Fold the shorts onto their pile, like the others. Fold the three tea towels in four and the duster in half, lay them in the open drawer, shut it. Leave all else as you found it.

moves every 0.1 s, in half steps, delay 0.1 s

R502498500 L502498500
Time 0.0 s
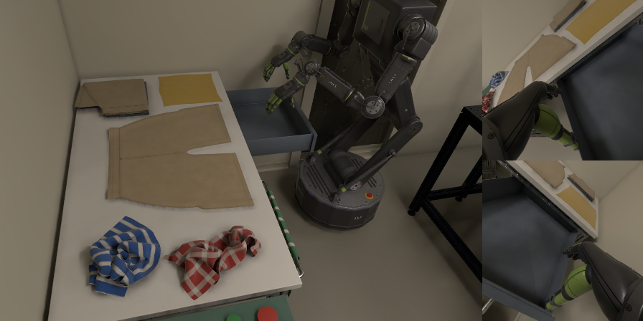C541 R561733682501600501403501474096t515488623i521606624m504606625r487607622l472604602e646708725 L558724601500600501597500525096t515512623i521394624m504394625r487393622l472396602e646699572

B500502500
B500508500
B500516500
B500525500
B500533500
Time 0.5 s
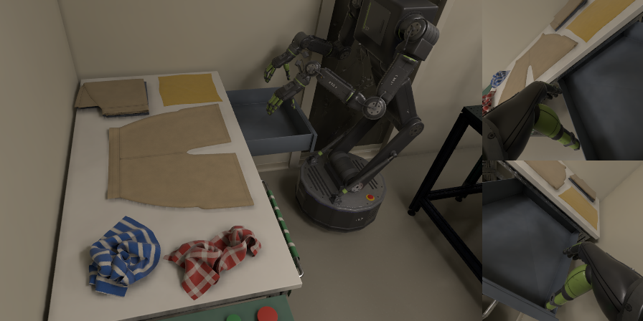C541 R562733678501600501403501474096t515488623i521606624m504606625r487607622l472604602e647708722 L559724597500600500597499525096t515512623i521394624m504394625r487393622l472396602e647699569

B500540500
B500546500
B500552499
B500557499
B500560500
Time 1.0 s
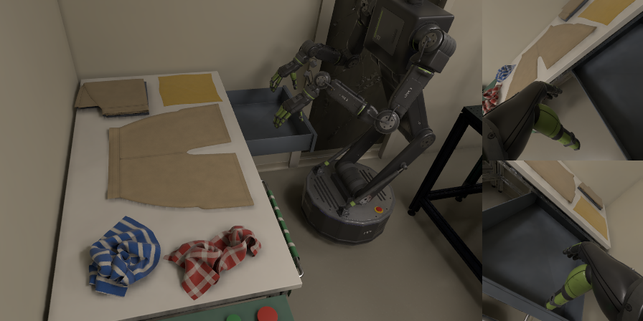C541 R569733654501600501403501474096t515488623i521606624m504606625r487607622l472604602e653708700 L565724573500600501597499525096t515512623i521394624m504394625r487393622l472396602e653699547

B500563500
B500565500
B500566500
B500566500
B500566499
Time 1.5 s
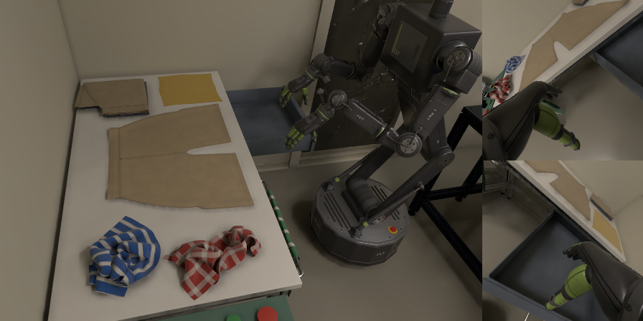C541 R579733616501600501403501474096t515488623i521606624m504606625r487607622l472604602e664708659 L576724535500600501597499525096t515512623i521394624m504394625r487393622l472396602e664699506

B500563499
B500560500
B500556500
B500551500
B500545500
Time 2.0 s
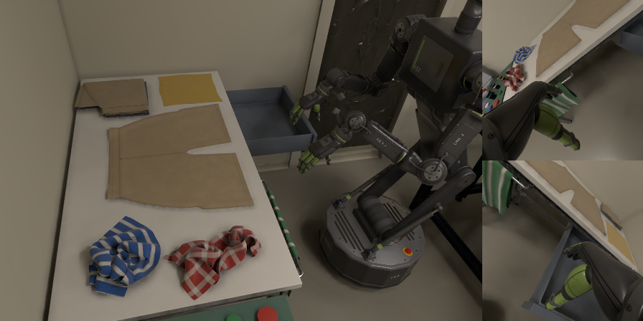C541 R587733587501600501403501474096t515488623i521606624m504606625r487607622l472604602e671708633 L583724506500600501597499525096t515512623i521394624m504394625r487393622l472396602e671699480

B500538500
B500531499
B500523500
B500515500
B500507500
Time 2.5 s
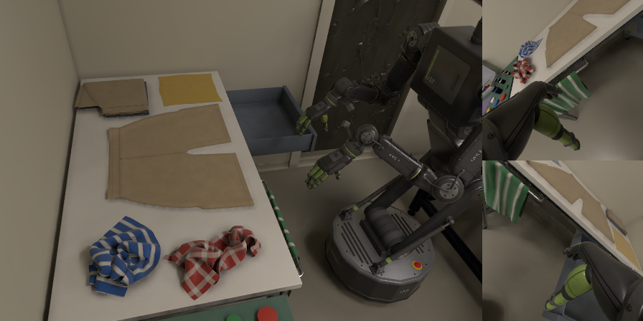C541 R592733570500600501403501474096t515488623i521606624m504606625r487607622l472604602e676708614 L588724489500600501597499525096t515512623i521394624m504394625r487393622l472396602e676699461

hold
hold
R494480501500504500500 L500480498
R484456498500508500500 L501460490
R474432496500512500500 L498440484
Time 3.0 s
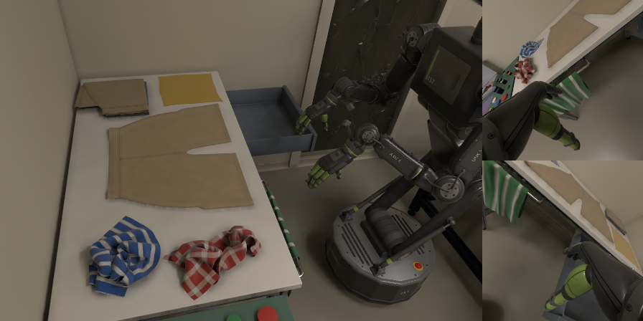C541 R590730570501600501403501477096t515488623i521606624m504606625r487607622l472604602e676708612 L588721488500600501597500525096t515512623i521394624m504394625r487393622l472396602e676699459

R468416497500514500500 L497426481
R464408499500516500500 L497418481
R464408501500516500500 L498418484
R464408501500516500500 L498416484
R464408501500516500500 L496416483500498500500
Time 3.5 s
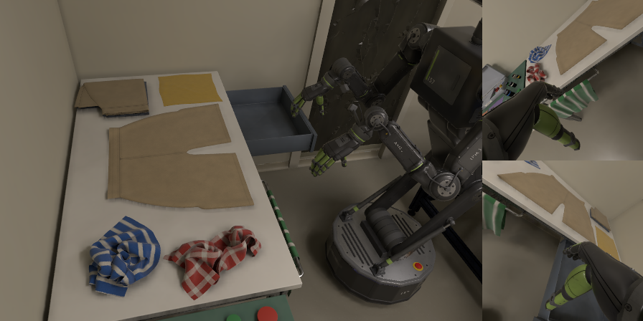C541 R581707569501600500400501491096t515488623i521606624m504606625r487607622l472604602e657706604 L587701483500600501597500525096t515512623i521394624m504394625r487393622l472396602e668693457

R464408499500518500500 L496418483
R466410499500516502500 L498420484
R472422498500512502500e426452493 L500430486
R476434496502510502500e422430561 L500442488
R478442501502510500500e422406606 L499450490
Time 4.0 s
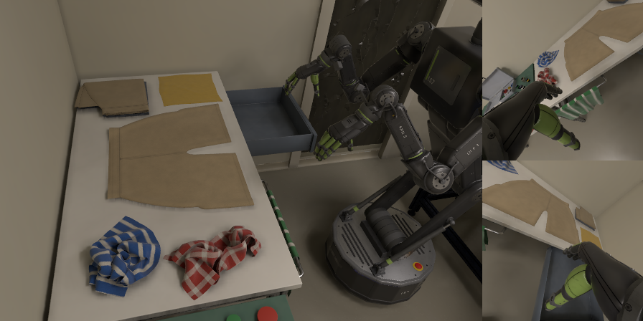C541 R571684568500600500400500505096t515488623i521606624m504606625r487607622l472604602e635695597 L585681479500600501597500526096t515512623i521394624m504394625r487393622l472396602e658684455

R475436504500512498500e425384600 L499440490
R469422502498516500500e429370572 L498426486
R465410501498518500500e439368546 L497418481e465436475
R466408499498516500500e450378523 L499418480e473418450
R472420498498514500500e466402509 L501430480500498500500e483422449
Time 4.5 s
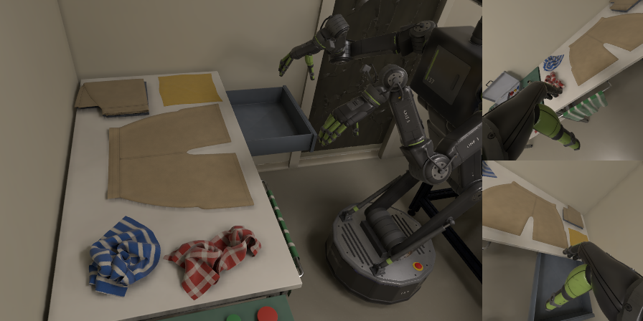C541 R562664569500600501402500519096t515488623i521606624m504606625r487607622l472604602e615664619 L584663475500600500597500526096t515512623i521394624m504394625r487393622l472396602e650672452

R480440499498510500500e480430501 L500448486e491442466
R488464500500506502500e490460499 L501468494e494466483
R496486501500502502500 L502486498
R502496500
hold
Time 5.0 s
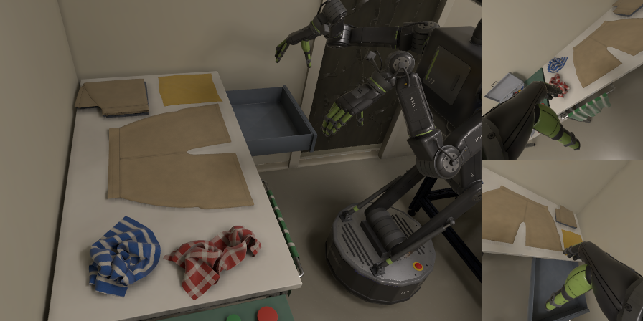C541 R557653569500600500403500526096t515488623i521606624m504606625r487607622l472604602e609647620 L584653473501600500596499526096t515512623i521394624m504394625r487393622l472396602e647659444

hold
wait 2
R505498497 L504496499
hold
R505496497 L504498499
hold
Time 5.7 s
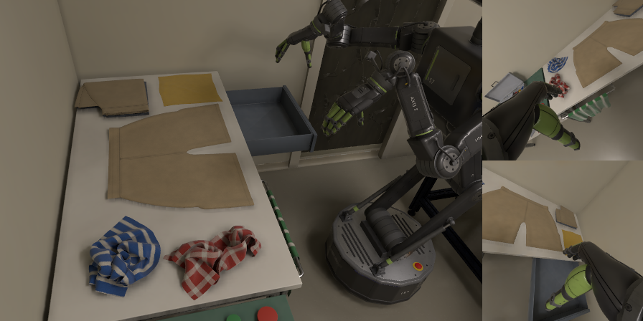C541 R558653569500600500403500526096t515488623i521606624m504606625r487607622l472604602e609647620 L584653472501600500596499526096t515512623i521394624m504394625r487393622l472396602e647659444

hold
hold
B503501498
B507501496
B512500492
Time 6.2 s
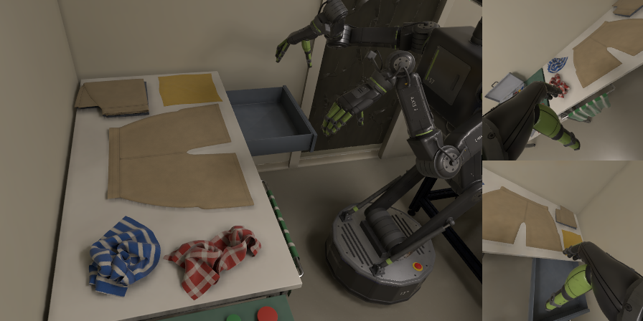C541 R558653569500600500403500526096t515488623i521606624m504606625r487607622l472604602e609647619 L583653473500600500597500526096t515512623i521394624m504394625r487393622l472396602e647659444

B517499489
B522499486
R500500502 B527500483
B531500480
B535499478
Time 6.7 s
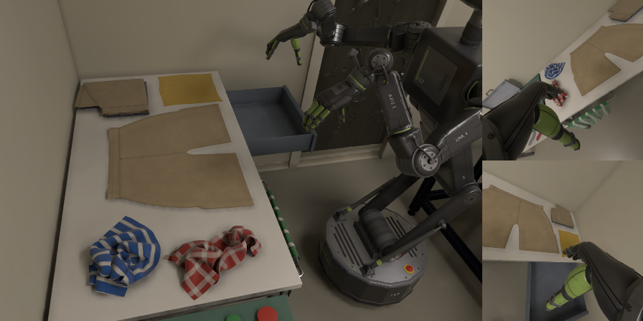C541 R548653574500600500405500531096t515488623i521606624m504606625r487607622l472604602e603647621 L568653476501600500598499521096t515512623i521394624m504394625r487393622l472396602e633659444

B539499476
B543499473
B546499471
B548498470
B551498468
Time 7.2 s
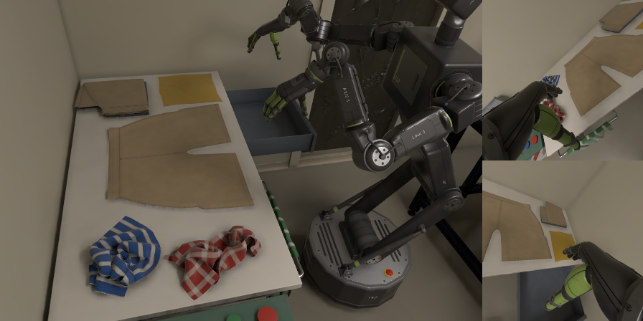C541 R529653585500600500409500540096t515488623i521606624m504606625r487607622l472604602e589647626 L540653486501600500599499511096t515512623i521394624m504394625r487393622l472396602e602659447

B553498466
B554498465
L502496500500500502500 B555498465
B556498465
L504498499 B556498465
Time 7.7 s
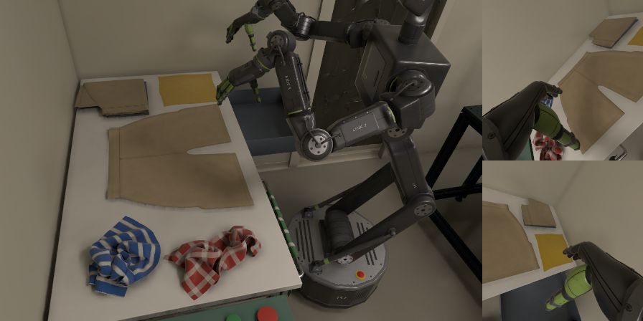C541 R507653602500600500415500552096t515488623i521606624m504606625r487607622l472604602e573647635 L505653502500600500600500498096t515512623i521394624m504394625r487393622l472396602e562659456

B556498465
L504498501 B555498465
B554498466
B552499467
B550499468
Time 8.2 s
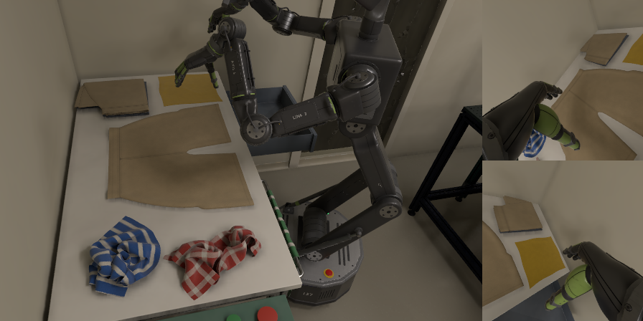C541 R487653622500600500422500563096t515488623i521606624m504606625r487607622l472604602e557647646 L472653524500600500599500484096t515512623i521394624m504394625r487393622l472396602e522659470

B547498469
B545498472
B541499474
B538500476
B534500479
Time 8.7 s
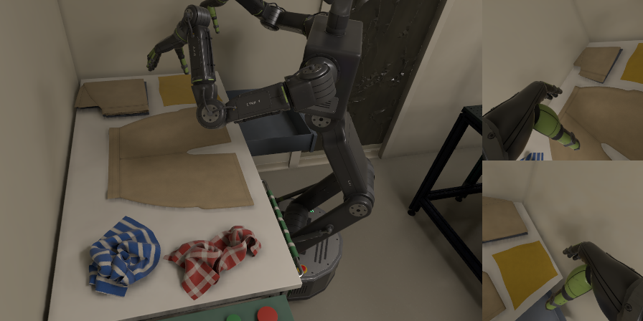C541 R473653641500600500430500571096t515488623i521606624m504606625r487607622l472604602e545647657 L447653545500600500596500474096t515512623i521394624m504394625r487393622l472396602e490659486

B529499482
B525499484
B520500487
B515500490
B511500493
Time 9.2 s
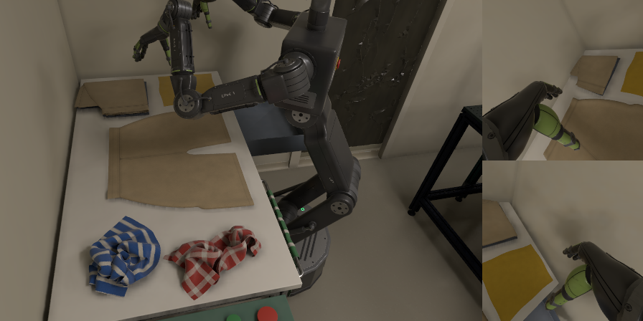C541 R466653652500600500434500575096t515488623i521606624m504606625r487607622l472604602e538647665 L434653558500600500595500468096t515512623i521394624m504394625r487393622l472396602e472659497

hold
hold
hold
hold
hold
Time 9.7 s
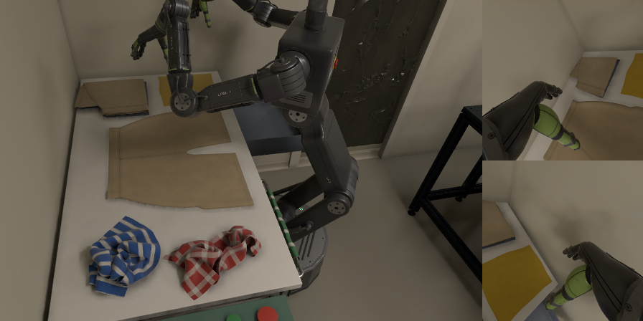C541 R466653653500600500435500576096t515488623i521606624m504606625r487607622l472604602e537647666 L433653559500600500594500467096t515512623i521394624m504394625r487393622l472396602e469659500

hold
hold
hold
hold
R502498498
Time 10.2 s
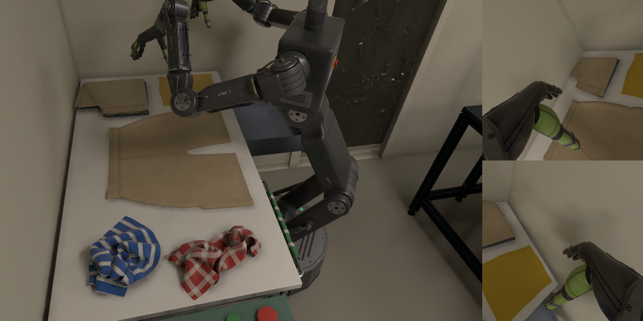C541 R465653653500600500435500576096t515488623i521606624m504606625r487607622l472604602e537647666 L432653559500600500594500467096t515512623i521394624m504394625r487393622l472396602e469659500

R502506498e498508500 L502506498e500508500
R502522498e498524498 L500522498e500524500
R502536498e498538498 L500538498e500538500
R502546498e500546500 L502546498e502546498
R502548498e500546500 L502548498e502548498
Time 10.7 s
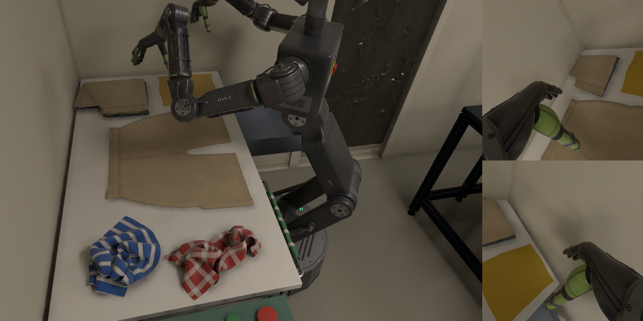C541 R465660654500600500435500576096t515488623i521606624m504606625r487607622l472604602e537652666 L432660559500600500594500467096t515512623i521394624m504394625r487393622l472396602e469664499

R502544498e500544500 L502544498e502544500
R500536498e498540498 L502538498e500540502
R500536498e498538498 L502536498e500540502
R502534498e498538500 L500534498e500538502
R502534498e498538500 L500534498e498536502
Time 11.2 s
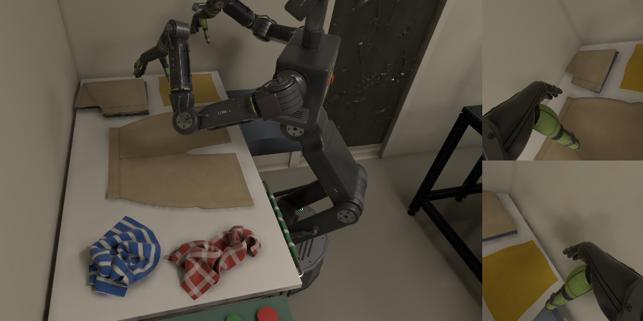C541 R465672654500600500435500576096t515488623i521606624m504606625r487607622l472604602e537664666 L432672559500600500594500467096t515512623i521394624m504394625r487393622l472396602e469676499

R502528498e494534499 L502528498e495532503
R502514498e494522497 L502514498e497520504
L502502498
hold
hold
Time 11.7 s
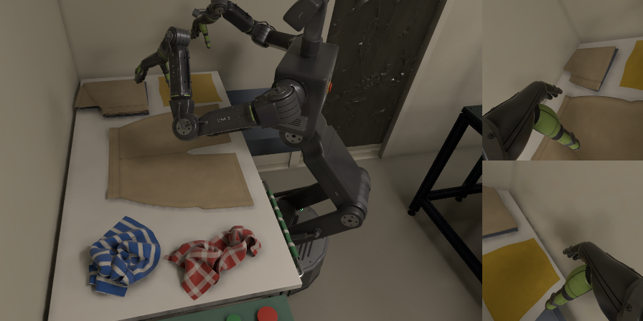C541 R466677654500600500435500576096t515488623i521606624m504606625r487607622l472604602e537671666 L432677559500600500594500467096t515512623i521394624m504394625r487393622l472396602e469683500

hold
R504502488500492500500t500501500i500499500m500499500r500499500l500499500 L494502497500498500500t500499500i500501500m500501500r500501500l500501500
R507508477500484500500i500499500m500499500r500497500l500498501e511498508 L484508498i500501500m500501500r500503500l500502501e498494488
R511516463500476500500t500508502i500496501m500497500e520494515 L474516498500496500500t500492502i500504501m500503500e495488477
R515520456500470500500t500503501m500496500r500496500l500498501e526494516 L466522497500494500500t500497501m500504500r500504500l500502501e495488477
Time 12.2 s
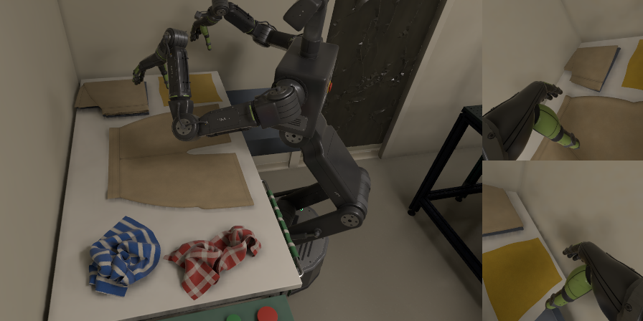C541 R466679650500600500429500570096t515489623i521604624m504606625r488605622l472603603e538671667 L430678559500600500595500468096t515511623i521396624m504395625r487395622l472397603e468682499

R515526454500466500500r500498500l500498501e528494518 L462526494500492500500l500502501e500498486
R515532454500466500500t500501500i500497500m500496500r500497500e526500514 L464532497502494500500t500499500i500503500m500504500r500503500e503508492
R515538454500466500500t500506501i500497501m500499500l500498501e523512509 L462538496502494500500t500494501i500503501m500501500r500502500l500502501
R515540454498466500500t500504500i500497500m500496500r500496500l500501500 L460540496500494502500t500496500i500503500m500504500r500504500l500499500
R515542454498466500500t500509501i500495501l500498502 L462544496500494502500t500491501i500505501r500503500l500502502
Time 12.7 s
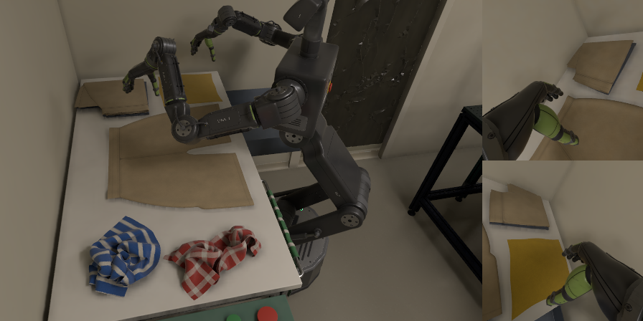C541 R470688638500600501410500544089t515496625i521600626m504601625r488601622l472600604e545671671 L419687559500600500597500474089t515504625i521400626m504399625r488399622l472400604e468682495

R515546454500466500500t500501499i500497499m500495500r500496500l500501500 L462546496500492502500t500499499i500503499m500505500r500504500l500499500
R515548454500466500500t500507500i500497500m500498500l501496502 L460548496500492500500t500493500i500503500m500502500l501504502
R515550454500466500500t500516501i500493501m500495500r500496500l501495502 L460550496500494500500t500484501i500507501m500505500r500504500l501505502
R515552456500466500500t500503500i500498500m500498500 L460552496502494502500t500497500i500502500m500502500
R515554456498468500500t500508500i500494500m500496500r500496500l500496502 L460554496502494502500t500492500i500506500m500504500r500504500l500504502
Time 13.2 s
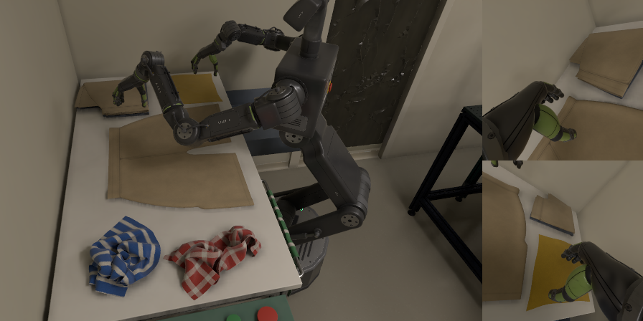C541 R473701625500600501401500513070t515508625i521592626m504595625r488595622l473596606e550678671 L407701558501600500598499480070t515492626i521408626m504405625r488405621l473404606e470686496

R515556456498470500500t500495499i500503499m500499500 L460556496500494500500t500505499i500497499m500501500
R515558456500470500500t500506499i500499500m500496500r500497500l500497501 L460558498500492500500t500495499i500501500m500504500r500503500l500503501
R515566456500474502500t500494499 L458566496500492502500t500506499
R516572458500478502500t500497500i500501500m500499500r500498500l500498501 L458572496500494502500t500503500i500499500m500501500r500502500l500502501
R513560466500484500500t500494500i500498500m500498500l500499501 L466560495500494502500t500505500i500502500m500501500l500501501
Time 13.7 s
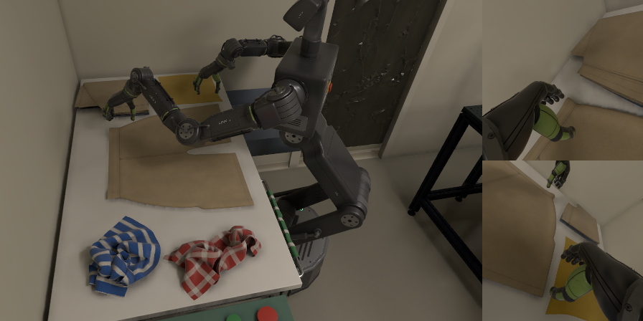C541 R477719613500600500401500485067t515508624i521591626m504591625r488591622l473592608e554686670 L396719557501600500599499487067t515492624i521409626m504410625r488409621l473408608e471689500

R510544475500488500500m500499500 L476542496m500501500
R506522487 L488522498502498502500
hold
Rl500501500 Ll500499500
R502498500
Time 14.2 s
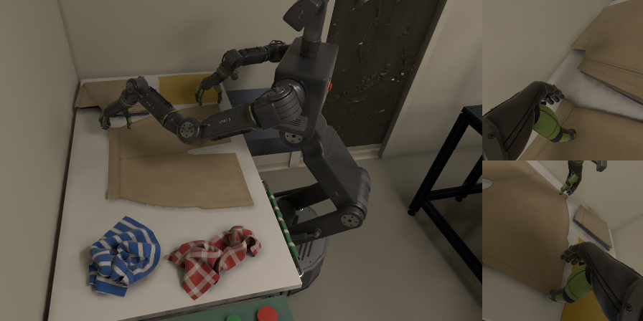C541 R479727609500600500402500478070t515504625i521589626m504590625r488590622l473591609e556691668 L391727557500600500599500489069t515495625i521411626m504410625r488410621l473409609e472690503

hold
hold
R502498500 L502498500
R502498502 L502496500
R502498502 L502496500
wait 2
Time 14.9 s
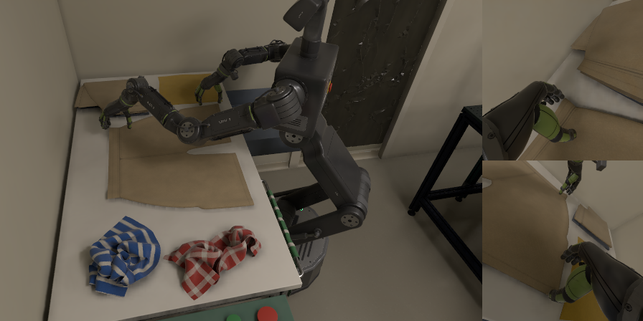C541 R479727610500600500402500478070t515504625i521589626m504590625r488590622l473591609e556691668 L391727557500600500599500489070t515495625i521411626m504410625r488410621l473409609e472690503

R496508497 L501508496
R492518497500498500500 L501518494
R491524495 L501524494
R491522495 L501522492
R494512497 L501512494
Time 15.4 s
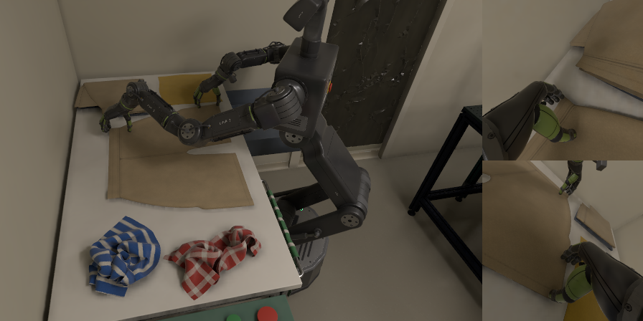C541 R477732609500600500403500477070t515504625i521589626m504590625r488590622l473591609e556693667 L391731557500600500599500489070t515495625i521411626m504410625r488410621l473409609e472692503

hold
hold
hold
R500498500498500500500 L502498500
R500500498 L502500500
R502504498t500501500 L502504498
